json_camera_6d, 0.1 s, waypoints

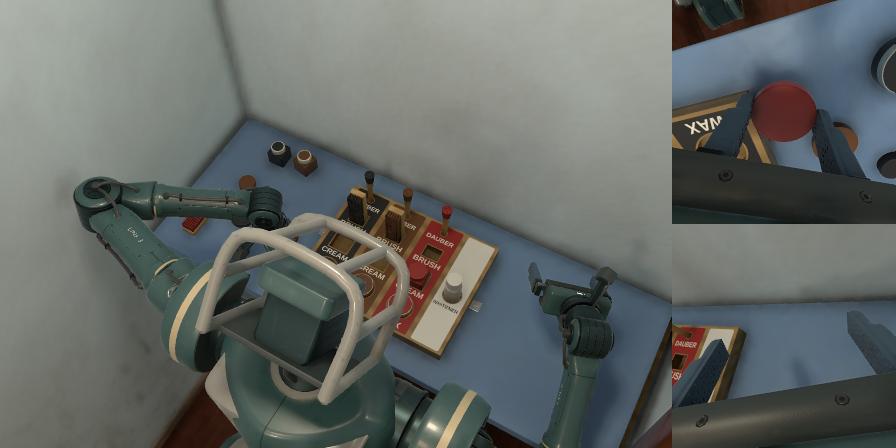R 435 100 1372, 8 -42 90, 98 22 1, 110. L -118 78 1522, 7 53 85, -51 -71 48, 55. Base. Camera 1369, -7 -53 -84
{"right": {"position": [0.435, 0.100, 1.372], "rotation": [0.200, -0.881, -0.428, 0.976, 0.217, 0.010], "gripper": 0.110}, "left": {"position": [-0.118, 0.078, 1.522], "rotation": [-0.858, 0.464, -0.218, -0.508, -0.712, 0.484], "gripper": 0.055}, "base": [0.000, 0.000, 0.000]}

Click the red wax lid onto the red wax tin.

{"right": {"position": [0.435, 0.100, 1.372], "rotation": [0.200, -0.881, -0.428, 0.976, 0.217, 0.011], "gripper": 0.110}, "left": {"position": [-0.075, 0.085, 1.498], "rotation": [-0.874, 0.441, -0.206, -0.481, -0.722, 0.497], "gripper": 0.043}, "base": [0.000, 0.000, 0.000]}
